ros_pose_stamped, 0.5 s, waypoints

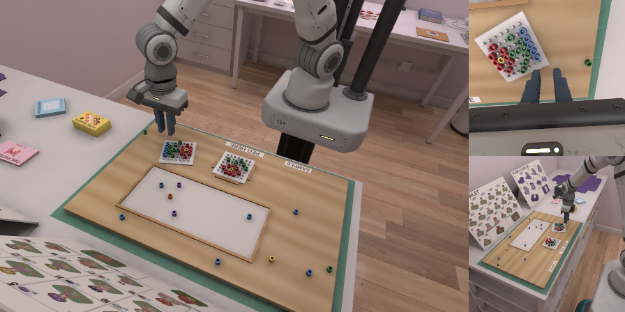R 476 -278 56, -1 0 -100, 7 -100 0, 18. Camera 944 99 528, -68 -26 -69, -43 90 8
pose: {position: {x: 0.4765, y: -0.2781, z: 0.0562}, orientation: {x: -0.999, y: -0.033, z: 0.004, w: 0.002}}
gripper: {position: 0.0185}

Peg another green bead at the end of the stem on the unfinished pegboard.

pose: {position: {x: 0.4833, y: -0.3457, z: 0.0471}, orientation: {x: -0.999, y: -0.033, z: 0.003, w: -0.001}}
